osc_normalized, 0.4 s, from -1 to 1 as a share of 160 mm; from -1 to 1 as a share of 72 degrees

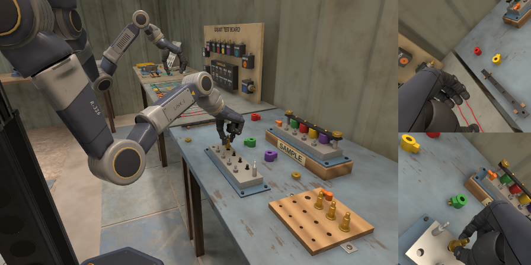R 515 -30 68, 0 0 -100, 98 17 0, 0, tips 15 36 124, 16 58 125, 6 45 63, -10 43 56, -22 41 51. L 439 347 251, 0 0 -100, -98 18 0, 39, tips 15 -20 124, 21 -75 125, 4 -74 125, -12 -75 122, -27 -77 109. Base. Camera 204 -688 425, 28 87 -41, 94 -33 -5

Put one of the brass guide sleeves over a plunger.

[0.002, -0.004, -0.051, -0.007, -0.003, -0.001, 1.00, 0.000, 0.000, 0.000, 0.000, 0.000, 0.000, 0.000, 0.000, 0.000, 0.000, 0.000, 0.000, 0.000, 0.000, 0.000, 0.000, 0.000, 0.000, 0.000, 0.000, 0.000, 0.18, 0.000, 0.000, 0.000, 0.000, 0.000, 0.000, 0.000, 0.000, 0.000, 0.000, 0.000, 0.000, 0.000, 0.000, 0.000, 0.000, 0.000, 0.000]
